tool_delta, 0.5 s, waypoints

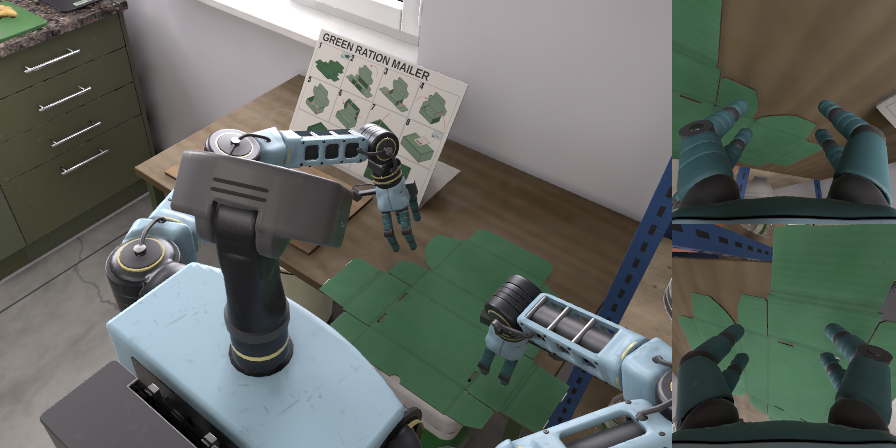R 314 899 658, 20 92 32, -53 38 -75, 84, tips 19 -49 131, 19 51 131, -19 51 131, -19 -50 131. L 159 900 964, 33 94 -9, 19 3 98, 72, tips 19 43 131, 19 -45 131, -19 -45 131, -19 45 131. Base. Camera 1815, 1 68 74, 100 -1 0

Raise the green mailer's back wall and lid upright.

R414585493456504511497t500501500i500498500m500498500r500502500 L493506501520481457490t500495500i500507500m500508500r500493500 B500500500
